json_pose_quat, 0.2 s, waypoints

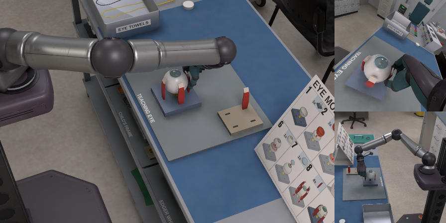R 564 -102 71, -18 -1 -98, 3 100 -1, 11, tips 15 27 124, 15 62 126, 7 45 63, -10 42 56, -22 42 51. Base. Camera 33 -1201 1295, 26 61 -75, 92 -39 -1
{"arm": {"position": [0.564, -0.102, 0.071], "rotation": [0.090, -0.014, -0.996, 0.005], "gripper": 0.011, "thumb": [0.015, 0.027, 0.124], "index": [0.015, 0.062, 0.126], "middle": [0.007, 0.045, 0.063], "ring": [-0.010, 0.042, 0.056], "little": [-0.022, 0.042, 0.051]}, "base": [0.000, 0.000, 0.000]}

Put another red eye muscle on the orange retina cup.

{"arm": {"gripper": 0.022, "thumb": [0.015, 0.018, 0.124], "index": [0.014, 0.073, 0.125], "middle": [0.007, 0.043, 0.066], "ring": [-0.010, 0.041, 0.060], "little": [-0.022, 0.040, 0.055]}}
